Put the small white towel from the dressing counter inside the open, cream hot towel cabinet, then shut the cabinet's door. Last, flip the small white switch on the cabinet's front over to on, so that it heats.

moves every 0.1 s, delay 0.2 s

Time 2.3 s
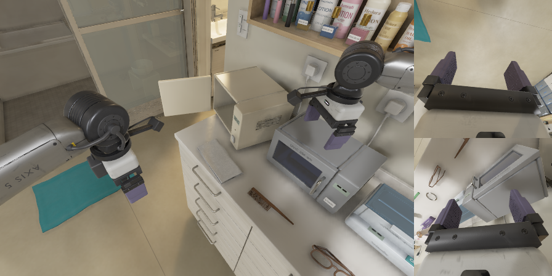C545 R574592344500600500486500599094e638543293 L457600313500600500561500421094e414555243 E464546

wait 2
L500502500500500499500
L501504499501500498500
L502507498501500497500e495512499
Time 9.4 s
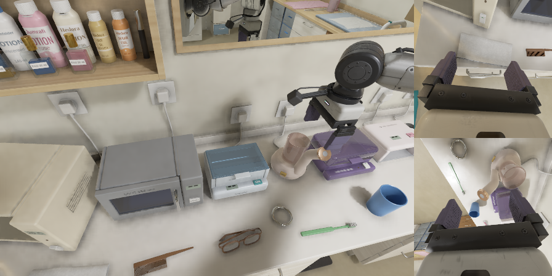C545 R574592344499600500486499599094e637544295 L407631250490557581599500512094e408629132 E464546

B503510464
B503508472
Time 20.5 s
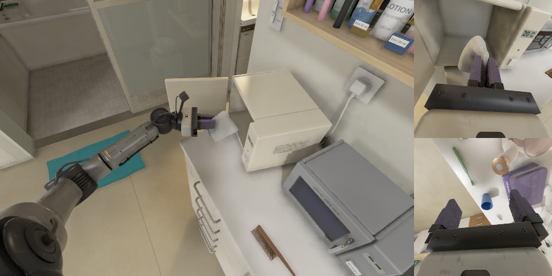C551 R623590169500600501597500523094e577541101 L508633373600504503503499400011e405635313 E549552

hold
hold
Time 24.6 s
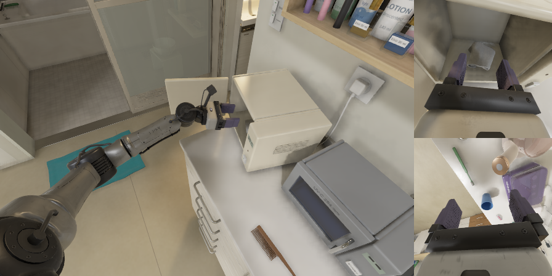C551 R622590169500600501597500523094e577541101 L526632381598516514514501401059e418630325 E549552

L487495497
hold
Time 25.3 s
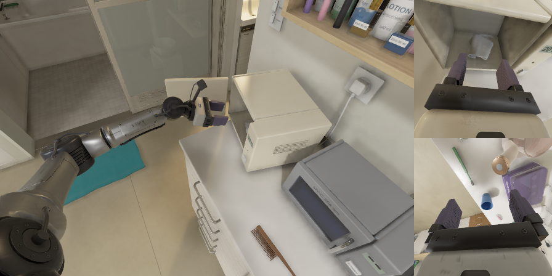C551 R623590169500600501597500523094e577541101 L517628379596524513513501401059e405619327 E549552

L480477508495499508460e482468510
L471466513494497511460
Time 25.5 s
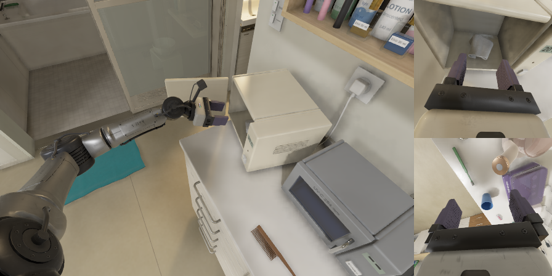C551 R623590169500600500597500523094e577541101 L517628379596524512513500401059e405619327 E549552

L469464513493497512460
L467461514492497512460
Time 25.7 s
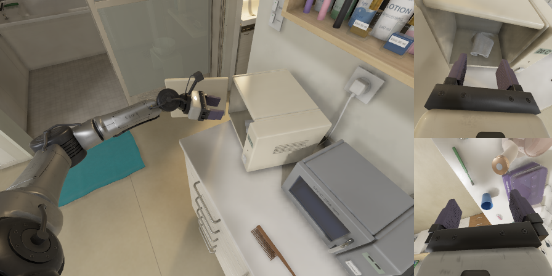C551 R622590169500600501597500523094e577541101 L512622382594532513514497401053e402613330 E549552

L465462517492497512460
L464468523491497512500
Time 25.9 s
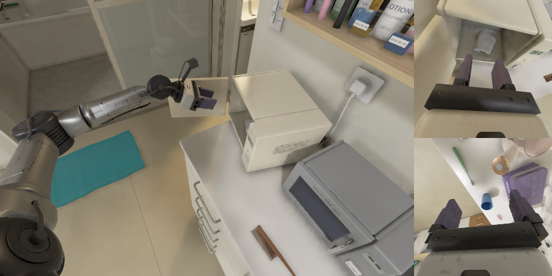C551 R623590169500600501597500523094e577541101 L505614384590541513517493402035e397602332 E549552

L465475530490498511500
L468485537489498508500
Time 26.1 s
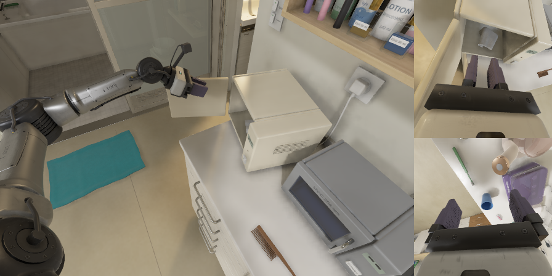C551 R622590169500600501597500523094e577541101 L497606388586549512520489403017e393593333 E549552

L470494543489498506500
L472501546490499505500
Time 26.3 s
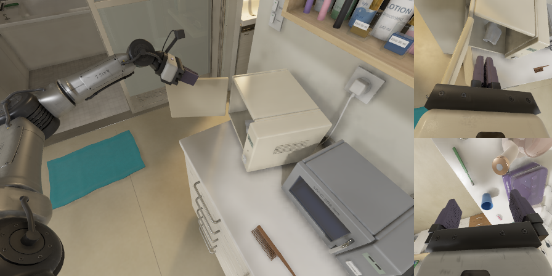C551 R622590169500600501597500523094e577541101 L490602395582556509523483404000e393589334 E549552

L474506545489499504500
L481516536487497505500
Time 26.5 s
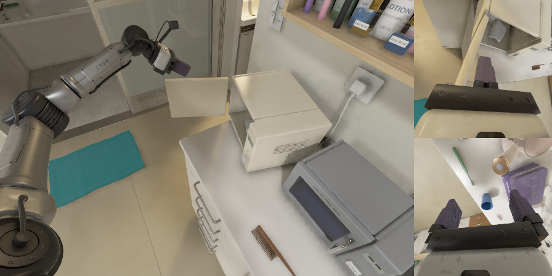C551 R622590169500600501597500523094e577541101 L483601405580560506525476406000e398590336 E549552

L487526524487494507500
L494528508489494507500
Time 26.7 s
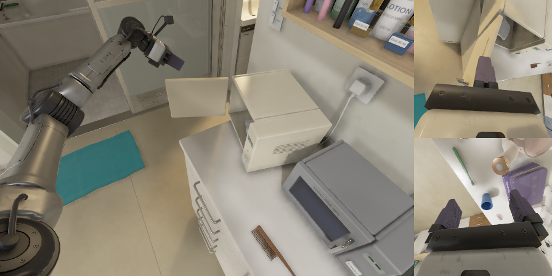C551 R623590169500600501597500523094e577541101 L478602414578562501527469409000e406591340 E549552

L498525494492495506500
L500516483
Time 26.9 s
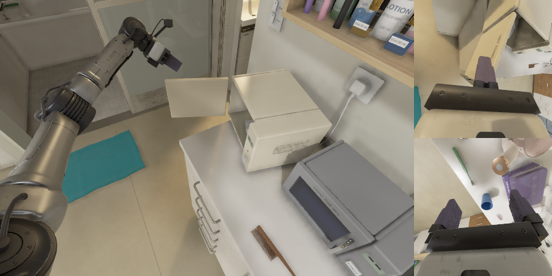C551 R623590169500600500597500523094e577541101 L475608418575566499532462414000e412591342 E549552

L500507477500499501500
L501503470504500499500
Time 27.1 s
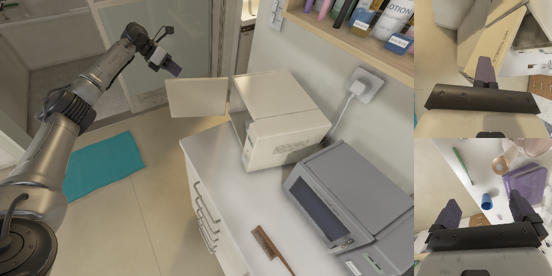C551 R623590169500600500597500523094e577541101 L475613415572569497536458417000e412592342 E549552

L504503463506501497500
L508505457507501497500
